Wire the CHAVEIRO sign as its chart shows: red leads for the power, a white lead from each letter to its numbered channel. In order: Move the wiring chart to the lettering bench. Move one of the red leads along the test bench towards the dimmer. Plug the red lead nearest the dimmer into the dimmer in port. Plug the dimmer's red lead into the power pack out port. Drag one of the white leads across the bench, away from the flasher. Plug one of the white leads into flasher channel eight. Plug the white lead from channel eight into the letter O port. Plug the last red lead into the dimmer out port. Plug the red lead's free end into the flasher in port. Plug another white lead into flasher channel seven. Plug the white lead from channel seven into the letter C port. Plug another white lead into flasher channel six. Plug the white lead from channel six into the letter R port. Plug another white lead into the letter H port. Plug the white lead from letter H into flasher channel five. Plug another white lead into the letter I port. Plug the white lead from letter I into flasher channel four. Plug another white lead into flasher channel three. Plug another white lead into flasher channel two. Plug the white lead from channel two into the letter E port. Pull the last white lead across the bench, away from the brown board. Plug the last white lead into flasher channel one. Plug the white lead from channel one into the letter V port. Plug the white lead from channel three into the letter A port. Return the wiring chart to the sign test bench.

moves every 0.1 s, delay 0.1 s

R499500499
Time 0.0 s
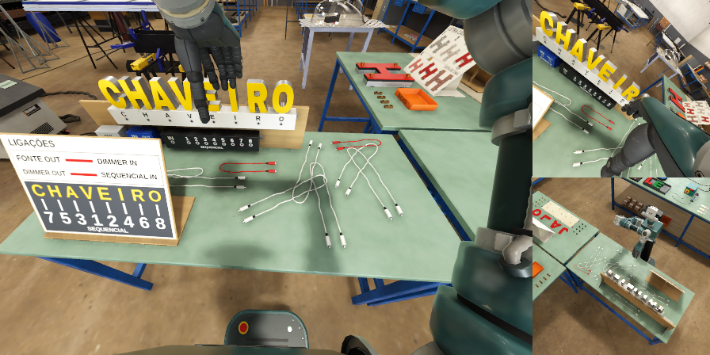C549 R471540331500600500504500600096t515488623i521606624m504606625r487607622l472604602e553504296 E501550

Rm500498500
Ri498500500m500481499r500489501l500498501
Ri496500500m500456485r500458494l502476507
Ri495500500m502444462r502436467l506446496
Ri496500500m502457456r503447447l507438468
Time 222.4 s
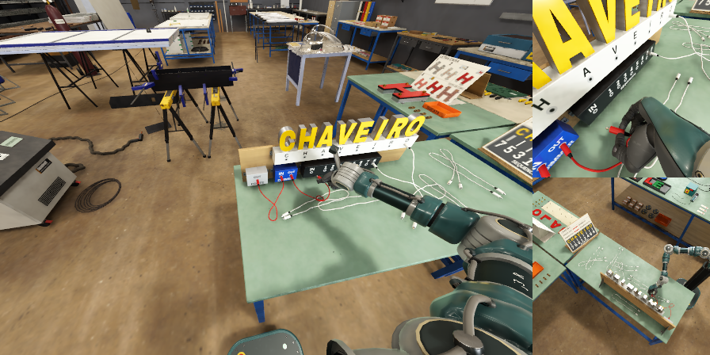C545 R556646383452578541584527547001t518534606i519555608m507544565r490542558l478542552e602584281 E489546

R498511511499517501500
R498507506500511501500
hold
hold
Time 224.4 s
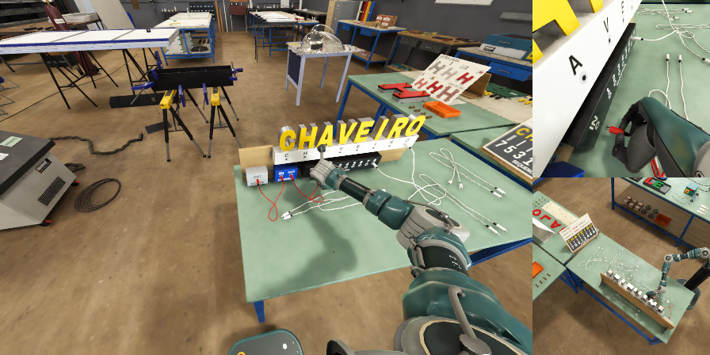C545 R555658396467580550594530515001t518534606i519555608m507544565r490542558l478542552e585596295 E489546

R497499508
R498499505
R498498505
R499498503
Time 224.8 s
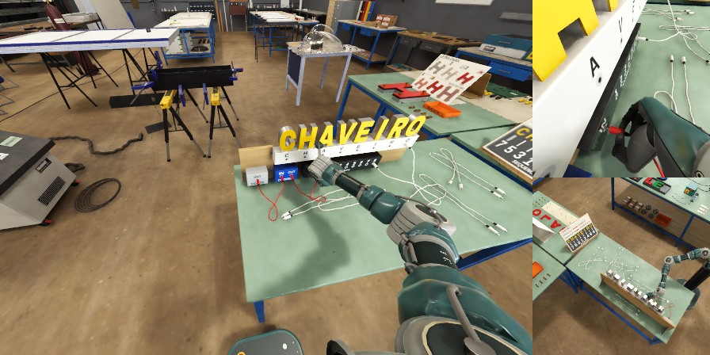C545 R554658400467581548595529514001t517534606i519555608m507544565r490542558l478542552e581596298 E489546

hold
Rt501505498m500500499
Ri501494497r500501499l500500499
Rt501507497i501493496m500500498
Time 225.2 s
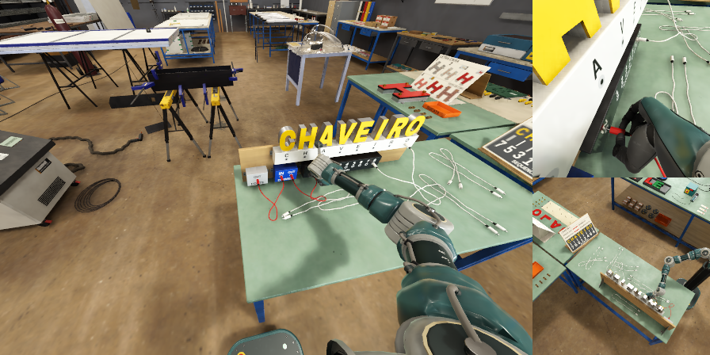C545 R554658401468581548595529514001t517534606i519555609m507544565r490542558l478542552e581596299 E489546

R498499500499502500500t502512494i503488493m499500500
R497498500496506499500t503519489i504482487l501500500
R496498501496507499500t504522486i505479484
R496498503m500500499r500500499
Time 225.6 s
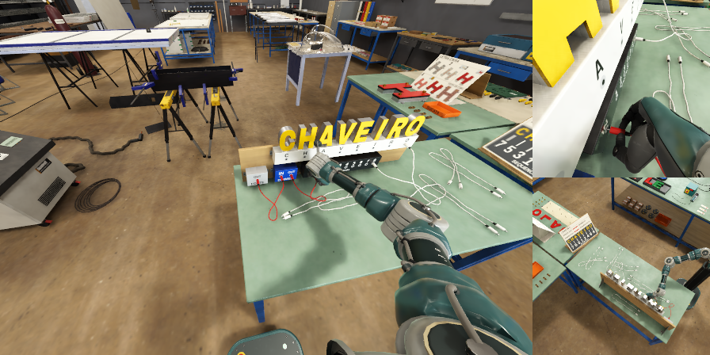C545 R554658401471583547595529508000t517535606i519555609m506544564r490543557l478542552e579596300 E489546

R498498504l500500499
R498498505
hold
R498499504500500500500
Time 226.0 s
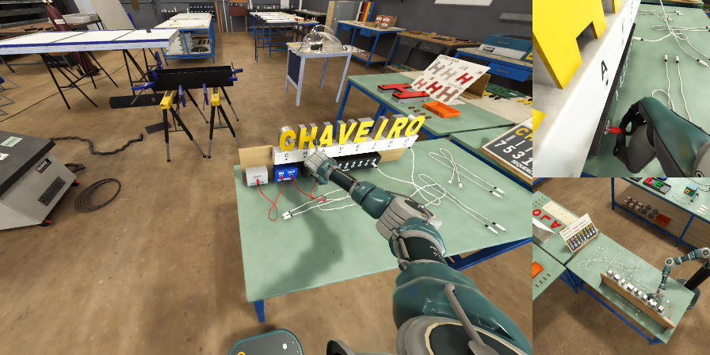C545 R554658402472584547596529506000t516535606i518556609m506544563r490543556l478542551e576596303 E489546

hold
hold
R497498504
R497498506
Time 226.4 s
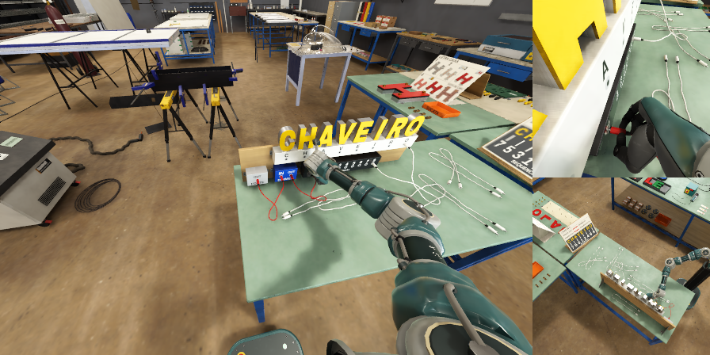C545 R554658402472584546596529506000t516535606i518556609m506544563r490543556l478542551e576596303 E489546

R496498507
R496498508
R496498507
R496497507
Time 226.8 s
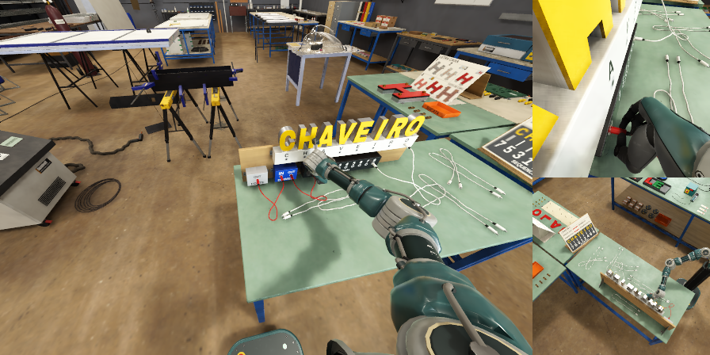C545 R553658403472584546596529506000t515535606i518556609m506544563r490543556l478542551e575596304 E489546

hold
R497497507
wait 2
R497498505e499495503
R498498502
